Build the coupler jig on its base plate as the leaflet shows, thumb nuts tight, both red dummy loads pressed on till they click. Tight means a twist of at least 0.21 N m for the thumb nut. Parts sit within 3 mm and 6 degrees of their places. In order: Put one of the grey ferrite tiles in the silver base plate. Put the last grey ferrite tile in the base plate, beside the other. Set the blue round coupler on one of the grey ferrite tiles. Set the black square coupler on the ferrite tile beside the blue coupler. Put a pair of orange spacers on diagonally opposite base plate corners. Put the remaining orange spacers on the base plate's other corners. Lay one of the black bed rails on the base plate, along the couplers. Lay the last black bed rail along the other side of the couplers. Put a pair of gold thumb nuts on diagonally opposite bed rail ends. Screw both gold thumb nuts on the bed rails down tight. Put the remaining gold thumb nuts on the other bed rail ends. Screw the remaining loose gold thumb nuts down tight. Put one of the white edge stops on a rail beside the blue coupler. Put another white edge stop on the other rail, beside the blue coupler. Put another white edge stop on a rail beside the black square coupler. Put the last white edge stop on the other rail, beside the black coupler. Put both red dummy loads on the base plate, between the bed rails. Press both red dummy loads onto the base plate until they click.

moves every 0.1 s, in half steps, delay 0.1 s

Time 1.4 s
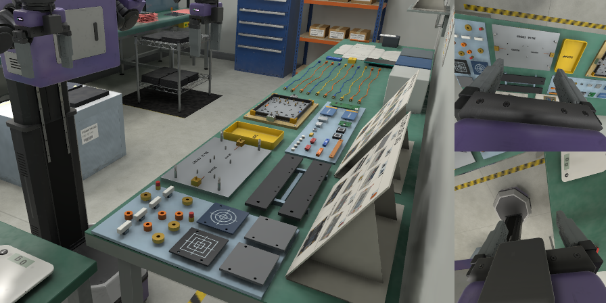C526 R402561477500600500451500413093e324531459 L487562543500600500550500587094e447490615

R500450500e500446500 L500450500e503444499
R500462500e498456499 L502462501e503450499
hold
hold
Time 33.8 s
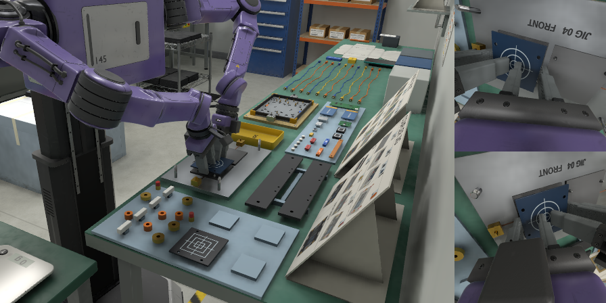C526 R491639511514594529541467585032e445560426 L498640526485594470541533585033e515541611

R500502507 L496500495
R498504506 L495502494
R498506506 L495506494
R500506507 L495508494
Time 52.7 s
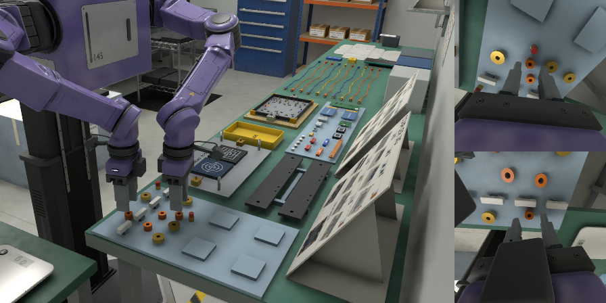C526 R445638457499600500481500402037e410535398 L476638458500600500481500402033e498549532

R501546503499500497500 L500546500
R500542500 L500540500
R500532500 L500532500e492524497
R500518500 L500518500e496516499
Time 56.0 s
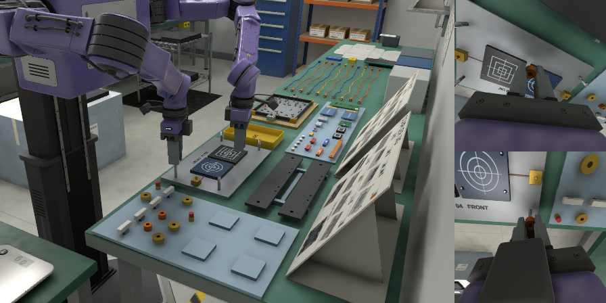C526 R469633505500600500481500402018e453538433 L517630530500600500481500402019e510537605

L570500628e445506605
L565504620e445510591
L556508602
L545514582
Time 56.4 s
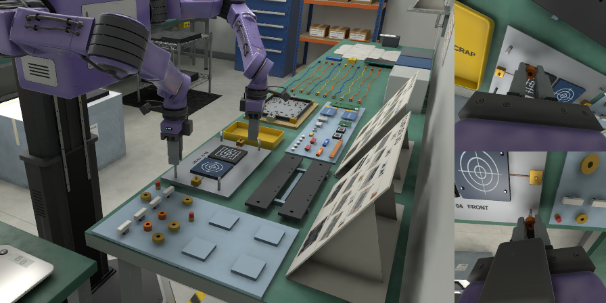C526 R469632505500600500481500402018e453538433 L526630547500600500481500402019e504538617

L530514552
L517514529
hold
hold
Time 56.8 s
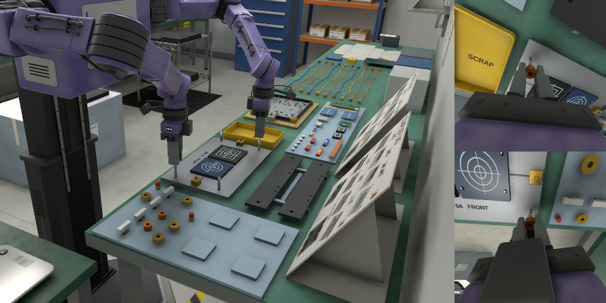C526 R469633505500600500481500402018e453538433 L531632556500600500481500402019e499539623

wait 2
L500502500
R500504500 L501504498
R499508502 L501508498
R499512502 L501510498
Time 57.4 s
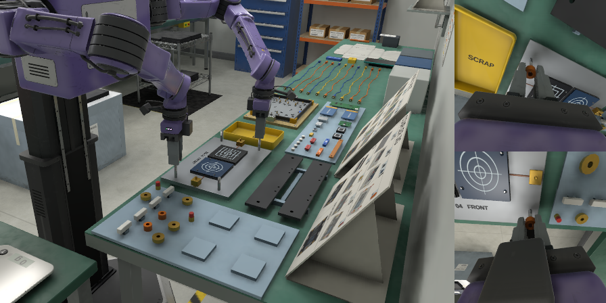C526 R469633505500600500481500402018e453538433 L531633556500600500481500402019e500539623

R500514500 L500514500
R500514500 L500514500
R500516500 L500516500
R500516500 L498514499
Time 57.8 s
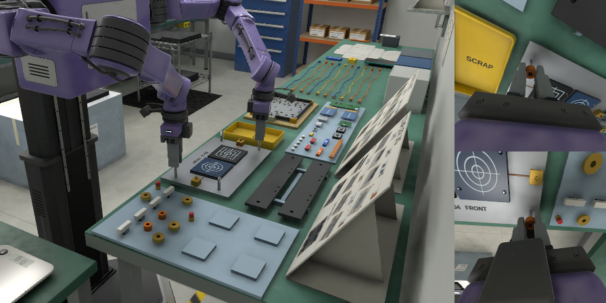C526 R468635505500600500481500402018e454539434 L531635556500600500481500402019e500540623

R500516500 L500516500
R500516500 L500514500
R498514499500492500500 L500514500500492500500
R498514499500478500500 L500514500500476500500
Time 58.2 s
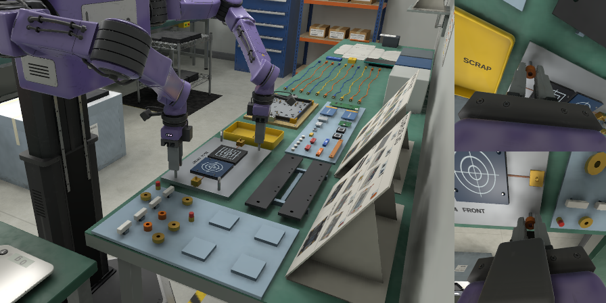C526 R469638505500600500481500402018e454541435 L531637556500600500481500402019e501540621

R500510500500462500500e498516496 L500512500500462500500
R500508500500454500500 L500508500500454500500
R500506500500450500500 L498506499500450500500
R501506498500450500500 L498504499500450500500
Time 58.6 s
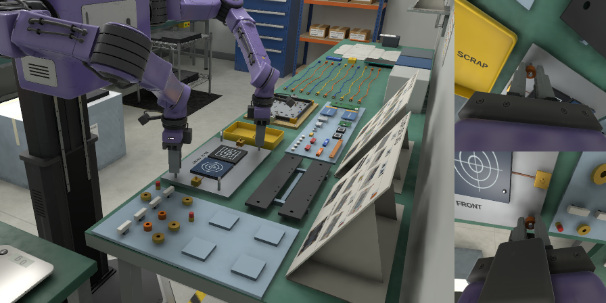C526 R468639505500600500500500400018e454543434 L531639556500600500500500400019e501541621

R500506500500448500500e498508496 L500506500500448500500
R500508500500448500500 L500508500500448500500
R500510500500458500500 L500512500500458500500
R500514500500472500500 L498514499500472500500
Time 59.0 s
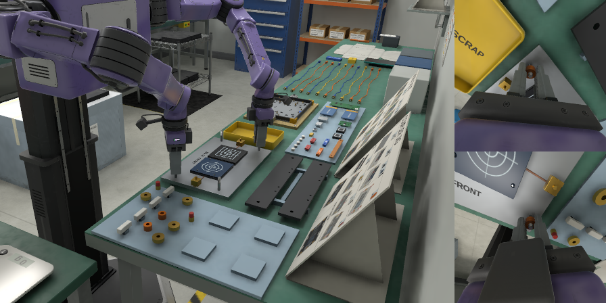C526 R468640505500600500528500404018e453544434 L531640556500600500528500404019e502540620

R500516500 L500516500
R500516500 L500514500
R498514499 L500514500
R500514500e498514499 L500514500
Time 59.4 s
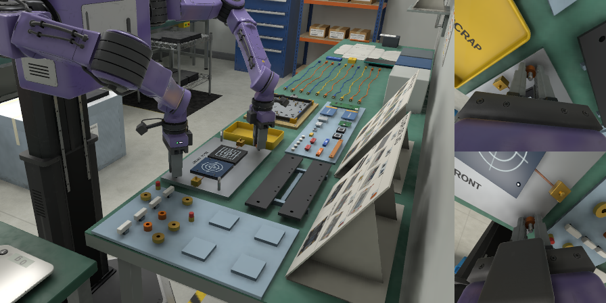C526 R469642505500600500536500407018e454545434 L531642556500600500536500407019e502541619

R500512500 L500512500
hold
hold
hold
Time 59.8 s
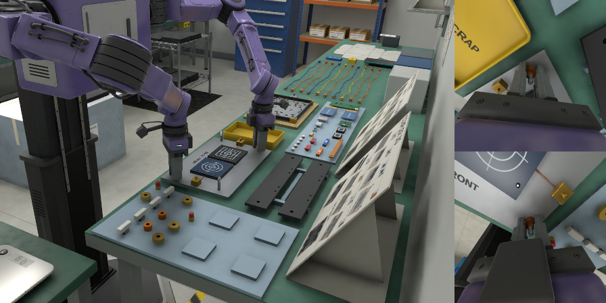C526 R469644505500600500536500407018e453547435 L531644556500600500536500407019e503541618

hold
R498502499500500500515 L500500500500500500515
hold
hold
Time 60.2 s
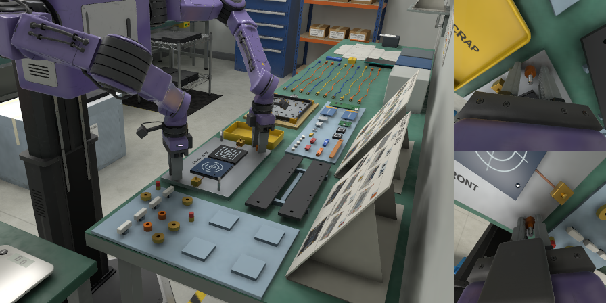C526 R468645505500600500536500407033e453547434 L531644556500600500536500407034e503541618

R500500500
R500496500 L498496499
R500488500 L498488499
R500474500 L498474499
R499456497 L499456497e488492518
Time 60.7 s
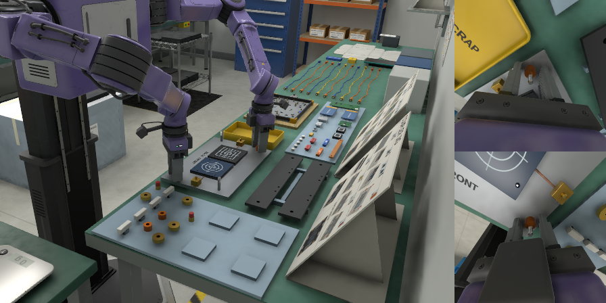C526 R468644505500600500536500407033e453546434 L531644556500600500536500407034e503541619

R498442489 L494442488500498500500
R494434474e485456465 L484438474500494500500
R491438450500500500504e469454447 L467444453500490500504
R485450419e452460425 L451460427500484500500e521486466
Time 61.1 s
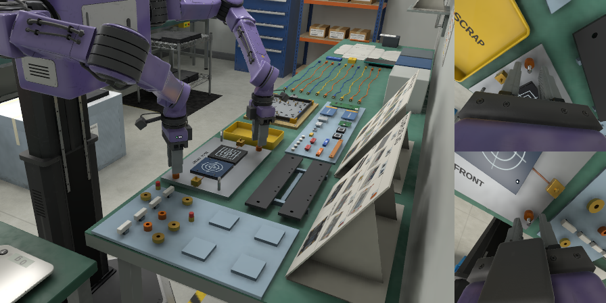C526 R468635503500600500536500407033e451539430 L530635554500600500538500407034e501539621

R482464393e433466410 L438476404500480500500e536488445
R477476375e414472399 L426490388500476500500e548492419
R477480365e399476396 L422496381500474500500e549492405
R473484360e386480402 L419498378500474500500e550492389
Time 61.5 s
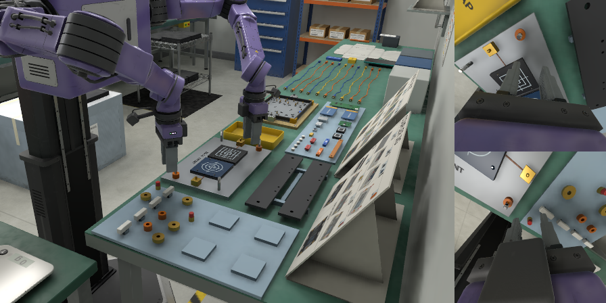C526 R465629487501600501536500407037e439534415 L521631539500600500547500412038e508537610

R474486358e375484409 L417500377500474500500e545494385
R472486357e367488418 L417498377499474502500e535496376
R474486358e361494431 L419500378499472502500e529498370
R474486358e356498442 L419500378499472502500e520500366
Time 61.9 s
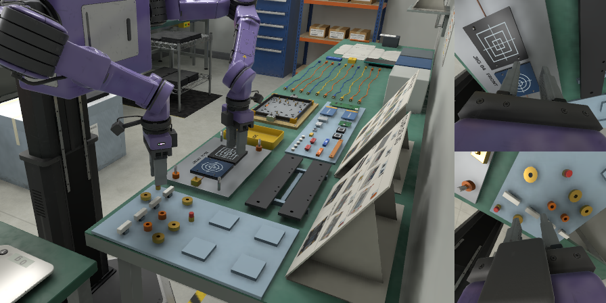C526 R461627465501600501536500407037e418532401 L508631520500600500560500420038e514536591

R474486358e355506456 L419500378500472500500e511502361
R472486357e357510467 L419500378500474500500e497504364
R474488358e364514479 L419498378498474499500e488504366
R475490364e376518490 L417498377497474501500e480508370
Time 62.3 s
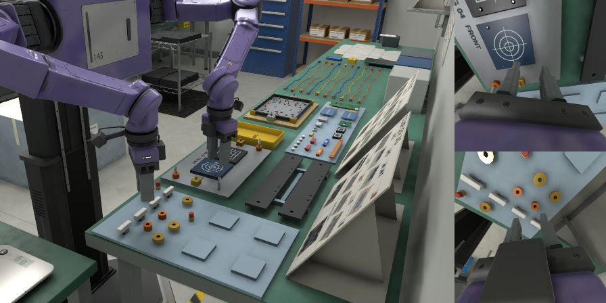C526 R457624443501600501536500407037e395533395 L495631501500600501571500430038e515536569

R476496379e400518497 L417500377497474501500e468510371
R480502401e428518502 L419500378497474501500e458514371
R486508429e454514503 L420500377500472500500e450512375
R493510457 L419500378500472500500e443516378
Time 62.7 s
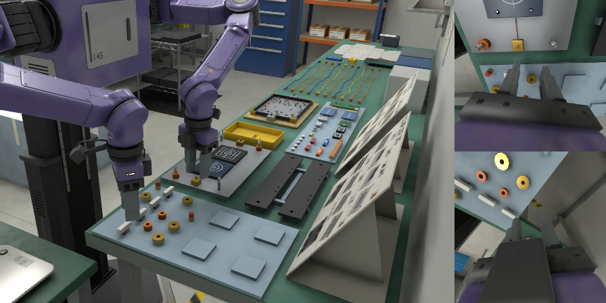C526 R453624425501600501536501407037e381536395 L482631482500600500580500440038e509538548

R498510479 L424502385500474500500e437518391
L431508396497478501500e438522406
L444516415497482501500e445530425
L462524439497488501500
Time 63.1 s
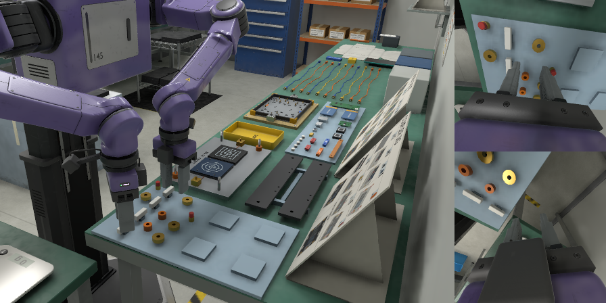C526 R453625421500600501536500407037e380537395 L470632464500600501588500452038e499541532

L479526464498492499500
L491524482
R500500500 L497518493
hold
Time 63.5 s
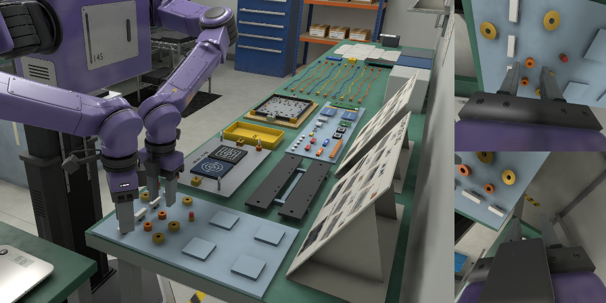C526 R453625421500600500536500407037e380537395 L466636458500600501590500456038e495545528

hold
hold
hold
L502512501
L502526501
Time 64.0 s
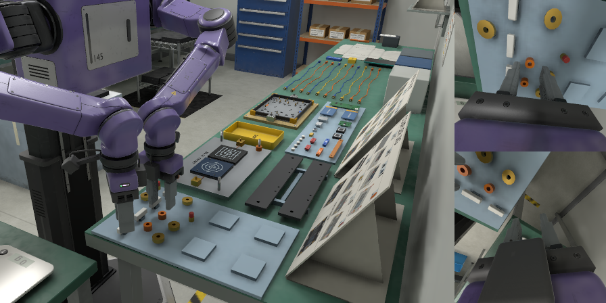C526 R452625421500600500536500407037e380537395 L466637458500600500590500456038e495545528

L501540503
L499546502
L499540502
L500532500
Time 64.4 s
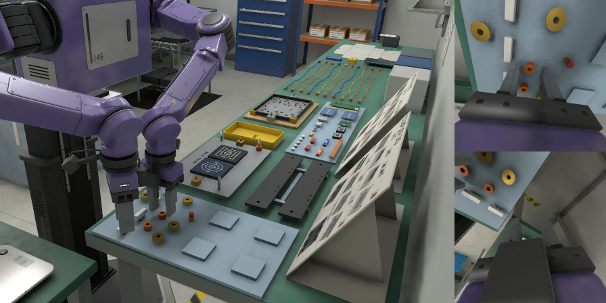C526 R452625421500600500536500407037e380537395 L466643458500600500590500456038e494549527

hold
hold
hold
L500500500500500500472
